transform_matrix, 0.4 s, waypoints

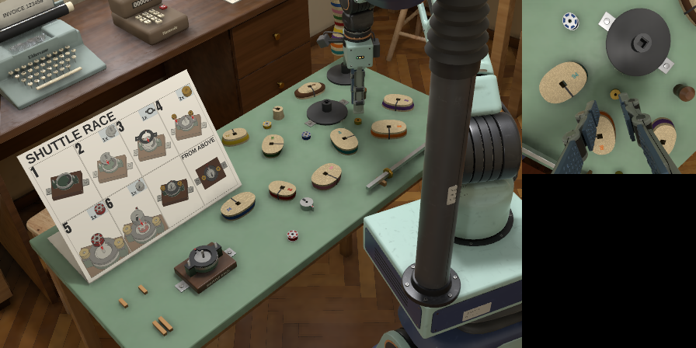R 604 -65 80, -1 1 -100, 95 -31 -1, 33. Base. Camera -658 535 1042, 74 -19 -65, -33 -94 -10
matrix: 0.309 0.951 -0.008 0.604 0.951 -0.309 0.008 -0.065 0.005 -0.011 -1.000 0.080; gripper: 0.033
base: 0.000 0.000 0.000

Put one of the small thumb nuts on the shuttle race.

matrix: 0.339 0.941 -0.001 0.608 0.941 -0.339 0.004 -0.072 0.003 -0.002 -1.000 0.066
